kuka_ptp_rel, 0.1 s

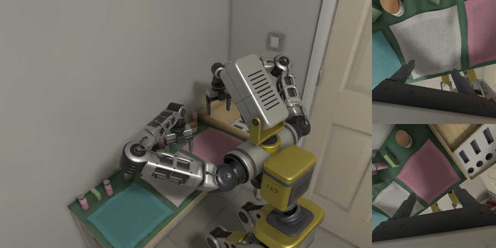R joints 134 30 -110 99 -53 90 -98, 398 -110 206, 0 0 -100, -34 -94 0, 92. L joints 130 51 -109 123 118 -89 47, 335 186 146, 0 1 -100, -34 -94 0, 92. Torso joints 232. Base. Camera -398 681 886, 67 -49 -56, -62 -78 -6

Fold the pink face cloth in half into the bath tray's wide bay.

R: PTP_REL {A1 -0.34, A2 0.50, A3 -1.35, A4 0.97, A5 -0.66, A6 -1.48, A7 3.29}
R: GRIP(85.9)
L: PTP_REL {A1 -1.42, A2 -2.20, A3 0.32, A4 -0.59, A5 -0.63, A6 1.21, A7 -2.39}
L: GRIP(86.1)
